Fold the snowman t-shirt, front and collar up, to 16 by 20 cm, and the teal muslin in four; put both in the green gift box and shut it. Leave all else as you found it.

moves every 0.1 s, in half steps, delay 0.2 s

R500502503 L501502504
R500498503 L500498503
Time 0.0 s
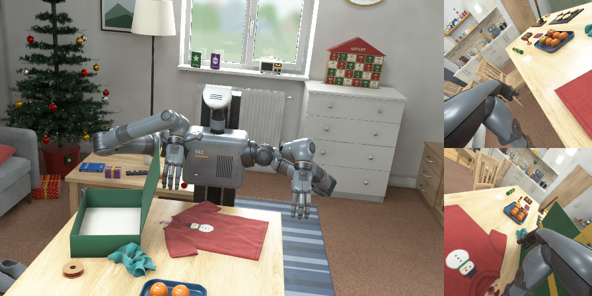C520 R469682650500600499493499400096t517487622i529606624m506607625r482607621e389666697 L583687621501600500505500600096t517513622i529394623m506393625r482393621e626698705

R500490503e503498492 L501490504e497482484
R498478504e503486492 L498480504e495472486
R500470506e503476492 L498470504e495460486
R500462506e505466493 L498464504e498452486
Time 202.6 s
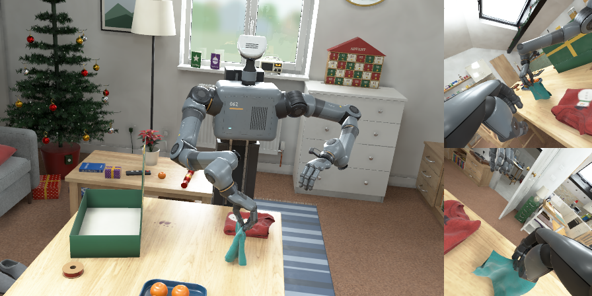C520 R534695600500600499600500493000t516545620i525558624m506557623r487554621e472664682 L597682658468587463549548573027t517475624i526431624m506431624r485431621e660638775

R500478506
R500478506501500499500
R500480506
R498484504
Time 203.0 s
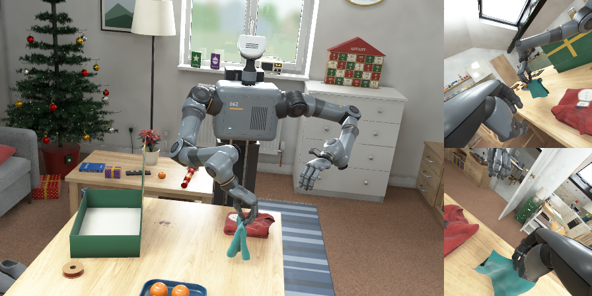C520 R534690600500600499600500493000t516545620i525558624m506557623r487554621e472662681 L597682658468587463549548573027t517475624i525431624m506431624r485431621e660638775

R498492504
hold
R500500506
hold
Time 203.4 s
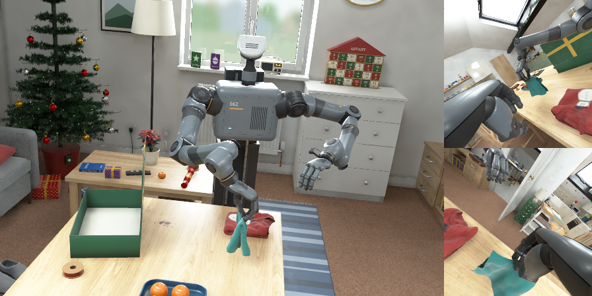C520 R534687600501600499600499493000t516545620i525558624m506557623r487554621e472662681 L597682658468587463549548573027t517475624i525431624m506431624r485431621e660638775

hold
hold
hold
hold
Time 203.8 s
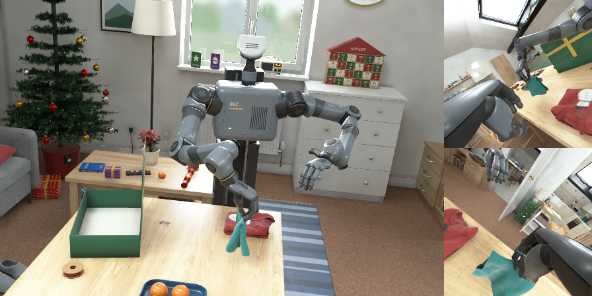C520 R534687600501600499600499493000t516545620i525558624m506557623r487554621e472662681 L597682658468587463549548573027t517475624i525431624m506431624r485431621e660638775

hold
hold
hold
hold
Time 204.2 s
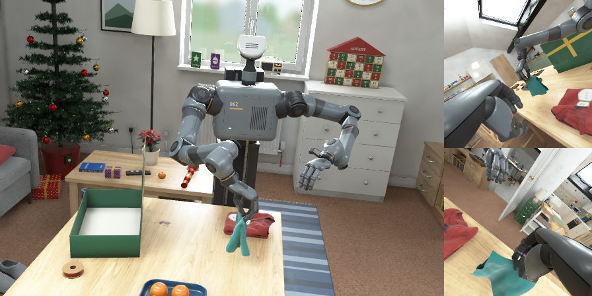C520 R534687600501600500600499493000t516545620i525558624m506557623r487554621e472662681 L597682658468587463549548573027t517475624i525431624m506431624r485431621e660638775

hold
R501498513500502500500
R503496521500504500500
R503496527500506500500
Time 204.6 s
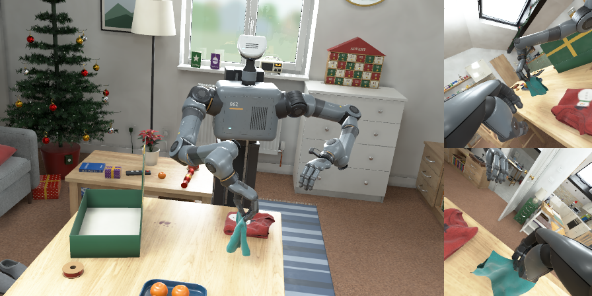C520 R534686601501600500600499492000t516545620i525558624m506557623r487554621e472662681 L597682658468587463549548573027t517475624i525431624m506431624r485431621e660638775

R504496529500506500500
R504496531500508500500
R504494534500508500500
R505494536500508500500
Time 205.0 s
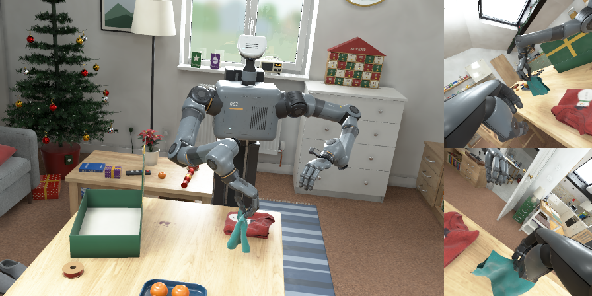C520 R535685606500600499599500487000t516545620i525558624m506557623r487554621e470666685 L597682658468587463549548573027t517475624i525431624m506431624r485431621e660638775

R505494536500508500500
R505494539500510500500
R505494541500510500500
R505494541500510500500
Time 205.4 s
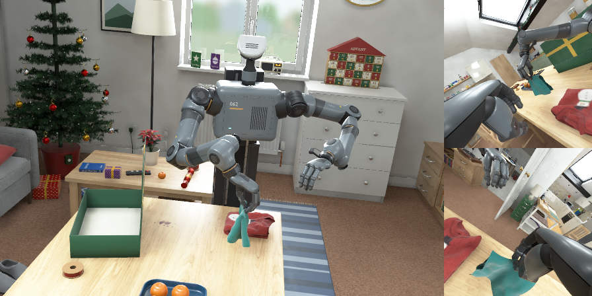C520 R536684613500600499598499481000t516545620i525558624m506557623r487554621e467671689 L597682658468587463549548573027t517475624i525431624m506431624r485431621e660638775

R506492543500510500500
R506492543501510501500
R506494543501510501500
R506494543500510500500
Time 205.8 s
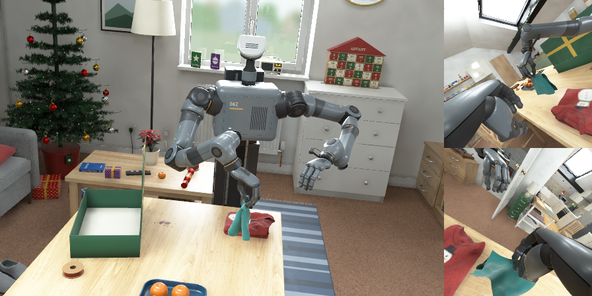C520 R537682621500600499596499474000t516545620i525558624m506557623r487554621e465675694 L597682658468587463549548573027t517475624i525431624m506431624r485431621e660638775

R506494543500510500500
R505494541501510499500
R506494540501510499500
R506494540500508500500
